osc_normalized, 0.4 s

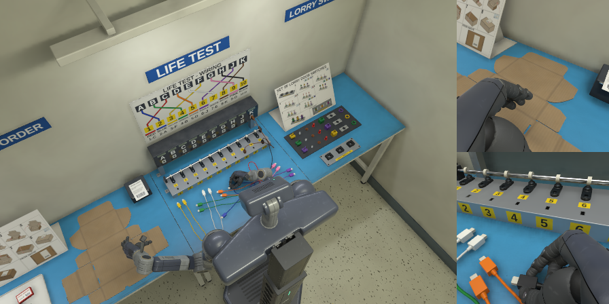R 487 -92 19, -4 64 -77, 100 6 0, 4, tips 16 34 124, 16 61 126, 7 44 67, -10 40 59, -21 40 53. L 408 500 180, 49 -42 -77, -65 -76 0, 96, tips 15 12 123, 21 -106 124, 4 -106 125, -13 -107 122, -28 -104 102. Base. Camera -353 357 1855, 48 -25 -84, -53 -85 -5

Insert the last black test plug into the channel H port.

[0.004, -0.044, 0.383, 0.092, 0.093, -0.099, 1.00, 0.000, 0.000, 0.000, 0.000, 0.000, 0.000, 0.000, 0.000, -0.009, -0.006, 0.005, -0.003, -0.001, 0.002, -0.007, 0.000, 0.000, 0.000, 0.000, 0.000, 0.000, -1.00, 0.000, 0.000, 0.000, 0.000, 0.000, 0.000, 0.000, 0.000, 0.000, 0.000, 0.000, 0.000, 0.000, 0.000, 0.000, 0.000, 0.000, 0.000]
